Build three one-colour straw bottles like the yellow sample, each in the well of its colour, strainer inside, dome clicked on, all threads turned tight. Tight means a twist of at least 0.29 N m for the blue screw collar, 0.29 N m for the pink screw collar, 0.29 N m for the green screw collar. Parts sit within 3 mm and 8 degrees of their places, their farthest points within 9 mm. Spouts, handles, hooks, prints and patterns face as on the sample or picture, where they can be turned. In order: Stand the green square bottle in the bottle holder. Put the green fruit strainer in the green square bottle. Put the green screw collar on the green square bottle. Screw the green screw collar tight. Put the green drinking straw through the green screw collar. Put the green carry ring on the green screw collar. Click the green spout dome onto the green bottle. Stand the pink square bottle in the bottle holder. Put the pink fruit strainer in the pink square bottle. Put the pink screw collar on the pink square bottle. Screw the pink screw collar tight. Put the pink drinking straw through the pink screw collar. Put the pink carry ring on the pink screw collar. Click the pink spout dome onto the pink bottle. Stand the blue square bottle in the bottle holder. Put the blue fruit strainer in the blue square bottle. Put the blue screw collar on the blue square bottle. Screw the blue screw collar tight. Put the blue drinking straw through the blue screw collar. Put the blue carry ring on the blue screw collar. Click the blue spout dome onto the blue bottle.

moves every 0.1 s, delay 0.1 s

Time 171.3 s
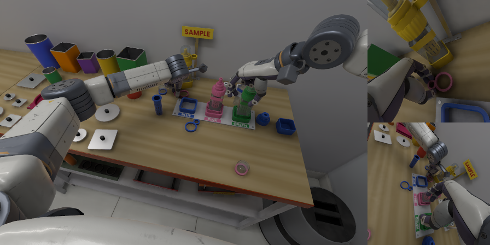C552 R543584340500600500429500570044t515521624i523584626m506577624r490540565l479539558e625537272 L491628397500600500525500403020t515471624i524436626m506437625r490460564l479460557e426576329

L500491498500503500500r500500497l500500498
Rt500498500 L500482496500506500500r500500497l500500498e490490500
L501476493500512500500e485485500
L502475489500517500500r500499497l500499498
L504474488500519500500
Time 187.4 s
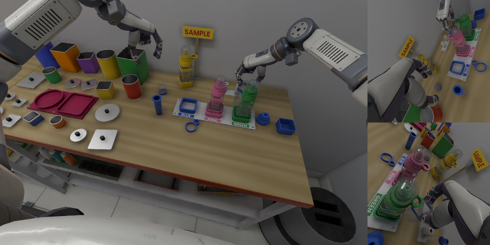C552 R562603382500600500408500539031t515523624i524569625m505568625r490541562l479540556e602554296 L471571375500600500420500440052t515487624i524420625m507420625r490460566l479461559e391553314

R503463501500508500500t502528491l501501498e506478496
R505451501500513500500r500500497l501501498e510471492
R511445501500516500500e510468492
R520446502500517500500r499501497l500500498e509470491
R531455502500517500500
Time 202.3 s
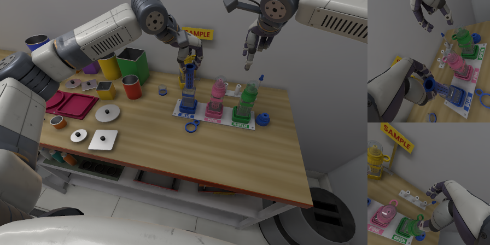C552 R551572374500600500524500597067t515506624i524587625m506588626r490540566l478540560e604526290 L505581375504600508420508440025t515475624i523435625m506435625r490458556l478458551e411558327

L500540500
L500535500
L500524499
L500513499
L500505500
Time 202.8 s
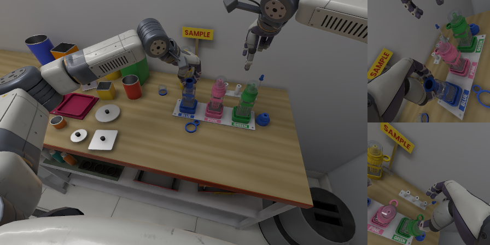C552 R551572374500600500524500597067t515506624i524587625m506588626r490540566l478540560e604526290 L505597376504600508420508440025t514475624i523435625m506435625r490458556l478458551e410565325

hold
hold
R511506494 L500503500t500493499i500504499m500504499r500499500
R523511487 L500504500t500498500i500501500m500501500
R537517480 Lt500501500i500499500m500499500r500501500
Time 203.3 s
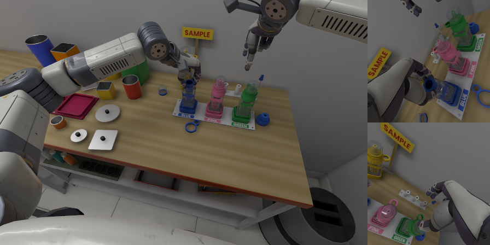C552 R552573373500600500524500597067t515506624i524587625m506588626r490540566l478540560e606527290 L505598376504600508420508440025t514475624i523435625m506435625r490458556l478458551e410566325

R543521477 L500500500500500500500t500503500i500497500m500497500r500501500
R543528476e534515468 L498489501t500505500i500495500m500495500
R539535478e529516470 L493477504t501515500i500483500m500483500r500500503l500502504e496486501
R531543482e523519476 L479470509499500501500t501512500i500486500m500486500r500501503l500501503
R523548486 L464471514498500501500t500506500i500492500m500491500r500501507l501502505
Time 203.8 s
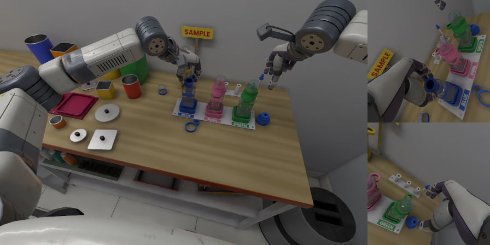C552 R572585362500600500524500597067t515506624i524587625m506588626r490540566l478540560e622533275 L504593376504600508420508440040t514482624i524427626m506427626r490458557l478459552e409563325

R515553491 L455478518498500501500l500500503
R510555494 L450485521498500501500t500499500l500500503
R505548497e502519500 L450490521498500501500r500500502l500500502
R502536499 L450492521498500501500r500500502
R501520500 L449494520498500501500r500500502l501500501
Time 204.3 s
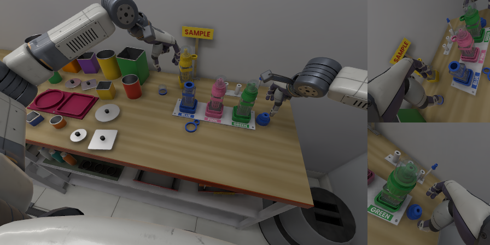C552 R580610358500600499524501597067t515506624i524587625m506588626r490540566l478540560e627545271 L482583385502600505420505440054t515488624i524419626m506418625r490460564l478460557e399558320

L449496520498500501500l501500501
L450498520498500501500
L451501520498500501500l500501501e492496494
L461506516
L473509511499500501500
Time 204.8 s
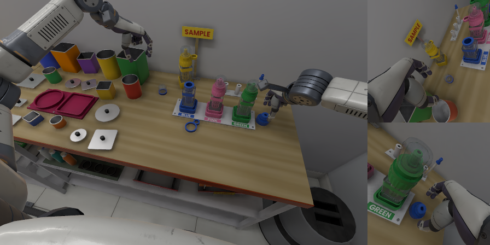C552 R580615358500600500524500597067t515506624i524587625m506588626r490540566l478540560e627547271 L456581395501600501420501440054t515488624i524419626m506418625r490460566l479460559e393557316

L486508506
R500500500
hold
hold
L500500500
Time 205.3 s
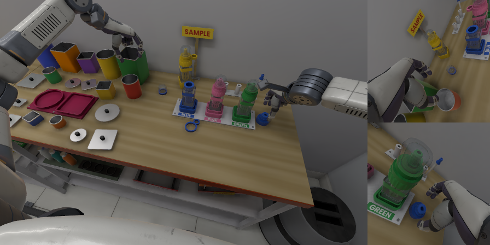C552 R580615358500600500524500597067t515506624i524587625m506588626r490540566l478540560e627547271 L449584398500600500420500440054t515488624i524419626m506418625r490460566l478461559e393557315

R500503500t500504500i500495500m500495500
R499518501
R499532501500499500500t500504500i500495500m500495500
R500532500t500504500i500495500m500494500
R501521500501499500500t500504500i500495500m500494500
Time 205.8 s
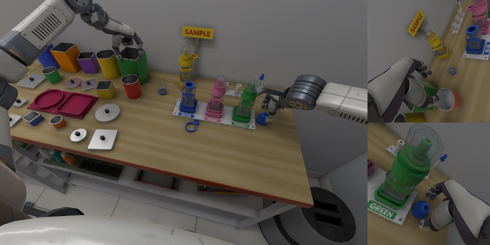C552 R580622358500600500523500597058t515509625i524583625m506583626r490540566l478540560e627550273 L449584398500600500420500440054t515488624i524419626m506418625r490460566l478461559e393557315

R500510500t500504500i500495500m500494499e498502503
Rt500504500i500495500m500494499e499499501
Rt500504500i500495500m500494500
Rt500499500i500495500m500500501
Ri500495500m500501500
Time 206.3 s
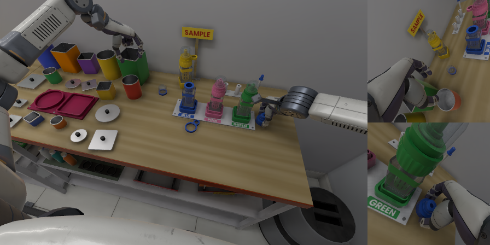C552 R580628358500600500522500597046t515514625i524575625m506575625r490540566l478540560e626554273 L449585398500600501420500440054t515488624i524419626m506418625r490460566l478461559e393557315

Rt500508499i499497499m500496498
Rt502524496i499492498m500489496r500501498l501500498
Rt503536491i498486496m499484495r500500497
Rt503537490i498483496m499483495l501500497
R500492500500499500500t503536489i498482495m499481494r500500497
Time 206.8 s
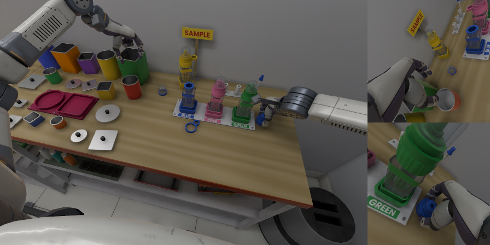C552 R580628358500600500522500597042t515516624i524573625m506573625r490540564l479540558e626554273 L449585398500600500420500440054t515488624i524419626m506418625r490460566l478461559e393557315

R500479500500496500500r500500497l500500498
R499462500500491500500r500500497l500500498
R498450500500485500500r500500497l500500498
R496442501500481500500e506473488
R495441501500480500500r500501497l500501498e503472491
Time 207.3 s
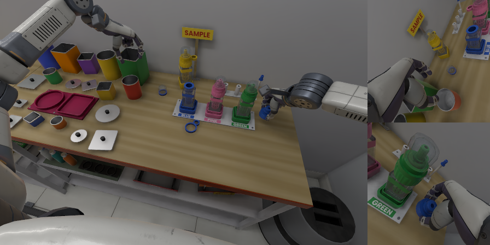C552 R580615358500600500511500599041t515517624i524573625m506573625r491540560l479540555e628548270 L449585398500600500420500440054t515488624i524419626m506418625r490460566l478461559e393557315

R491440502500480500500e501474493
R489442503500480500500e498479498
R484443504500480500500r499501499l500501498e494481504
R478446506499480500500
R470452507499480500500
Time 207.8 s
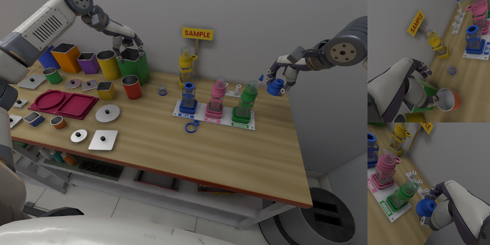C552 R575585359500600501476499597041t515517624i524573625m506573625r490541557l479541552e628536267 L449585398500600500420500440054t515488624i524419626m506418625r490460566l478461559e393557315

R462457510500479500500r500502499
R454469511500479500500
R448483513500480500500e472492531
R445498513500481500500
R444508514500480501500
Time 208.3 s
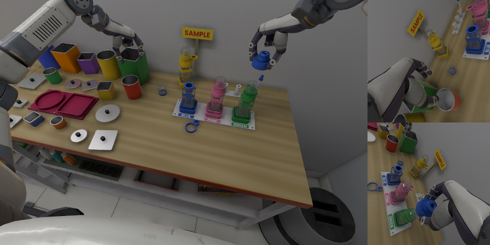C552 R555566364500600500443500582041t515517624i524573625m506573625r490543556l478541551e618530280 L449585398500600500420500440054t515488624i524419626m506418625r490460566l478461559e393557315

R444516513500480501500
R446520514500480500500e463515532
R446523513500480500500e460515530
R447525513500480500500e457518528
R451529512501481501500e457521525
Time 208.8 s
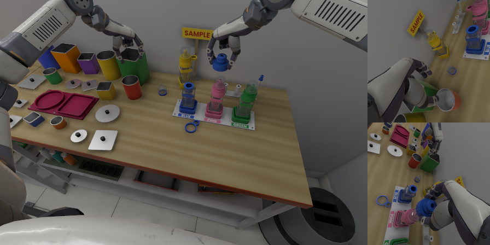C552 R526574371500600500418500557041t515517624i524573625m506573625r490543556l478541551e599536297 L449585398500600500420500440054t515488624i524419626m506418625r490460566l478461559e392557315

R454534511501480501500
R464536509500482500500
R476534506500485500500
R489524503501491500500t502535489
R497512500501496500500
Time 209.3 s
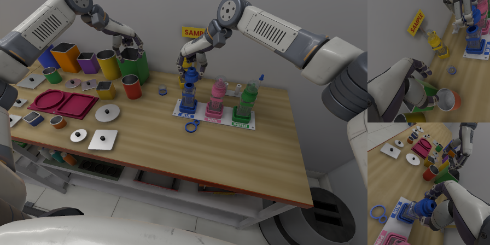C552 R506590376500600499404500528041t515517624i524573625m506573625r490543556l478541551e578547307 L449584398500600500420500440054t515488624i524419626m506418625r490460566l478461559e393557315

hold
hold
hold
R500504501500499500500
R499508500500498501500
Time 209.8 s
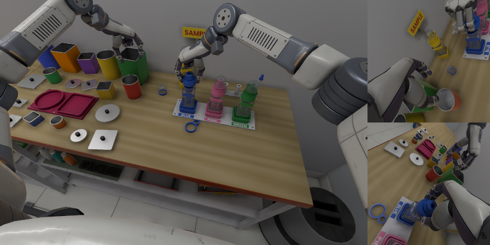C552 R505593376500600500403500524041t514517624i524572625m506573625r490543556l478541551e576549307 L449584398500600500420500440054t515488624i524419626m506418625r490460566l478461559e393557315

R499510500
R500509500
R500508500
R500508500500502500500
R500506500500514500500e512494498
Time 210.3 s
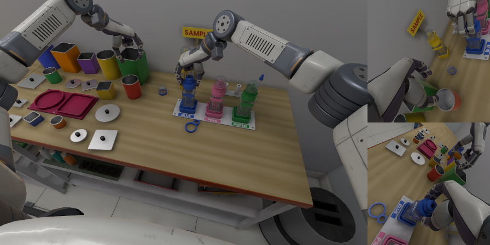C552 R504597376499600500403499522041t514517624i524572625m506573625r490543556l478541551e576552307 L449584398500600500420500440054t515488624i524419626m506418625r490460566l478461559e393557315

R500503500500528500500
R501501500500536500500
R501501500500538500500
R500501500500540500500
R500501500499540500500
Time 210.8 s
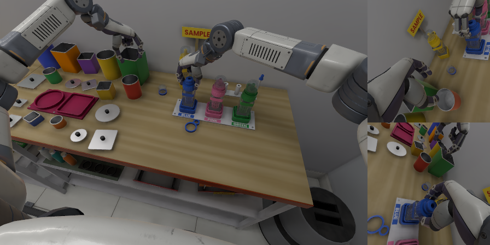C552 R504598376499600501422499563041t514517624i524572625m506573625r490543556l478541551e583544305 L449584398500600500420500440054t515488624i524419626m506418625r490460566l478461559e393557315

R500501500499540500500e492488501
R500501500500543500500e487499504
R500501501500549500500
R500501501500553500500
R499501500500556500500e456503509
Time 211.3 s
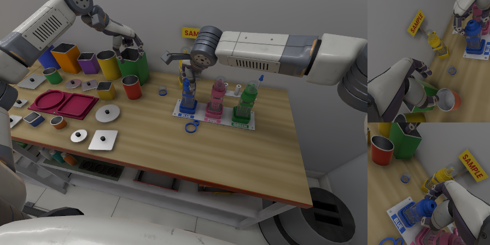C552 R504599376499600501485499599041t514516624i524572625m506573625r490543556l478541551e577538306 L449585398500600500420500440054t515488624i524419626m506418625r490460566l478461559e392557315

R499500500500556500500e453524510
R500501500500557500500e448535508
R501501499499553500500
R500501498499545500500
R499501498499533500500
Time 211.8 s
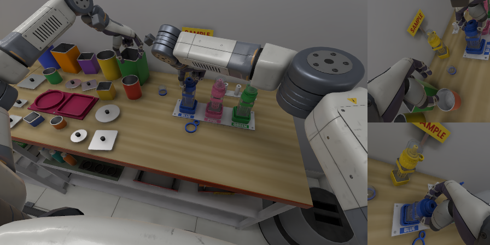C552 R505599376500600501573499569041t514516624i524572625m506573625r490543556l478541551e554547309 L449585398500600500420500440054t515488624i524419626m506418625r490460566l478461559e392557315

R499501499500517500500
hold
hold
hold
Rt503529493i498486497m500484495
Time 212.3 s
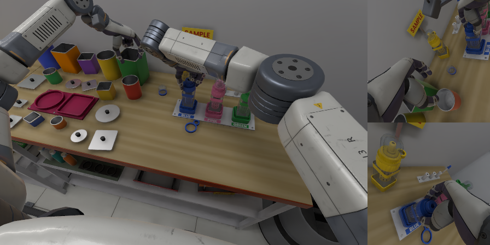C552 R505599376501600501590499544041t514517624i524572625m506573625r490543556l478541551e543549309 L449585398500600500420500440054t515488624i524419626m506418625r490460566l478461559e392557315

Rt501511498i499494499m500494498
Rt500499500i500501500m500501500
Rt500497500i500503500m500503500
Rt500496500i500505500m500504500
Rt501493500i500509500m500509500r500499502l501498502
Rt501496500r500498506l500498505
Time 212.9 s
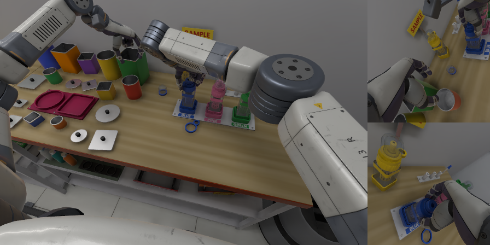C552 R505600376501600501590499544050t514512624i524577625m506578625r490543556l478541551e544549309 L449585398500600500420500440054t515488624i524419626m506418625r490460566l478461559e393557315

Rt501499500i500504500m500504500r500499504l500499504
Rr500497504l500499503
R500499500499500500500t500502500m500499500r500498504l500500502
R500499500499499500500
R500500500499488500500l501500502
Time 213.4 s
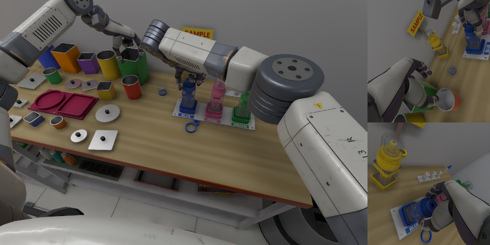C552 R505600376501600500590499544057t515510624i524583625m506583625r490539563l478539556e543549309 L449585398500600500420500440054t515488624i524419626m506418625r490460566l478461559e393557315

R500500500500473501500r500501502
R501500500500459501500l500500502e549494503
R502500500500450500500l500500502
R501500499500447500500e555495496
R500500499500446500500
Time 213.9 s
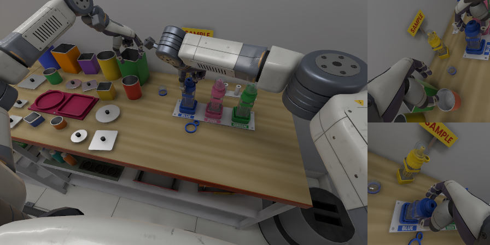C552 R505600376501600500548500588057t515511624i524583625m506583625r490540566l479539559e560547309 L449585398500600500420500440054t515488624i524419626m506418625r490460566l478461559e392558315

R500500500500445500500
R500500500499446501500e538506491
R500500500499449501500
R500499501500452501500e519506494 Le500500500
R500500501500455501500
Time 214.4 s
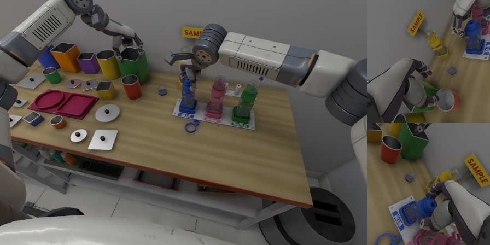C552 R504599375501600499459501591057t515511624i524583625m506583625r490540566l479539560e581548306 L449584398500600500420500440054t515488624i524419626m506418625r490460566l478461559e392557315

R500500502500457501500
R500501501500458501500
R500500501500459501500
R500500500500462501500
R499500499500474500500
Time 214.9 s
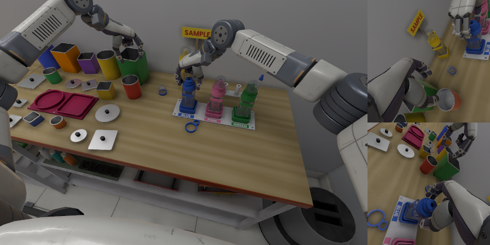C552 R505599376500600500408500540057t515511624i524583625m506583625r490540566l479539560e580556306 L449585398500600500420500440054t515488624i524419626m506418625r490460566l478461559e392557315

R499500500501488500500
R500500500
hold
hold
hold
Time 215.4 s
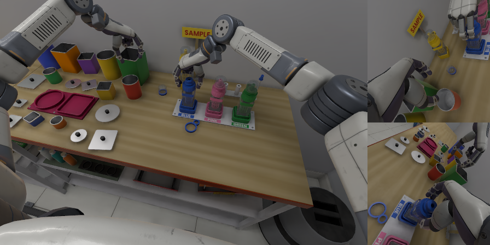C552 R504599376499600500403499524057t515511624i524583625m506583625r490540566l479539560e576558307 L449584398500600500420500440054t515488624i524419626m506418625r490460566l478461559e392557315

R500499501t500504500i500496500m500497500
R501498501t500505500i500495500m500495500
Rt500505500i500495500
R501499500500503500500t500504500i500495500m501495500
R500500500500514500500t500504500i500495500m501495500e512493498
R500500500500527499500t500499500i500501500m500495500
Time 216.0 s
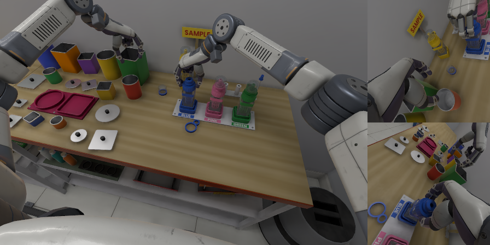C552 R505599376500600500403499525047t515516624i524577625m506577625r490540566l479539560e576558307 L449585398500600500420500440054t515488624i524419626m506418625r490460566l478461559e393557315

R501500500500537500500t501506500i500498500m500498500
R500500499500541500500t502520497i499491499m499492498r500500498l500500498
R500501499500543500500t503533491i498484497m499486495r500500497l501500497e508486498
R499501500500544500500t504535489i498482496m499484494e498500501 Le500499500
R499501500500546501500t504535489i498480495m500481494r500500497l501501497e490506503 Le500500500
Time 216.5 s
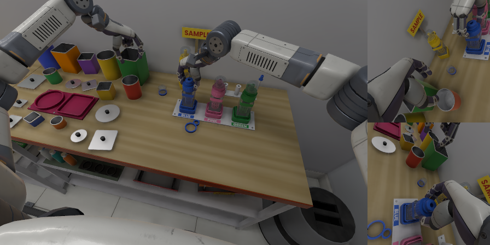C552 R505599376501600500435500576042t514518624i524576625m506575625r490540564l479539558e584551305 L449585398500600500420500440054t515488624i524419626m506418625r490460566l478461559e392557315

R499500500500550501500r500500497
R499501501500553500500m500482494r500500497l500500498
R499501501500556499500r500500497l500500498
R499501501500557499500e451496509
R500501501500556499500r500501497l500501498e446495507
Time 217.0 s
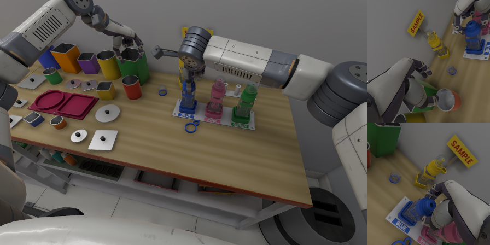C552 R505599376500600500517500599041t514519624i524575625m506575625r491540560l479540554e572551308 L449585398500600500420500440054t515488624i524419626m506418625r490460566l478461559e392557315

R500501500500554499500e443494503 Le500499501
R500501500500547499500
R500501500500539500500r499501499l500501499
R500501500499523500500
R500501499500509500500t505528493i498484497m499486496r499501499l500501499
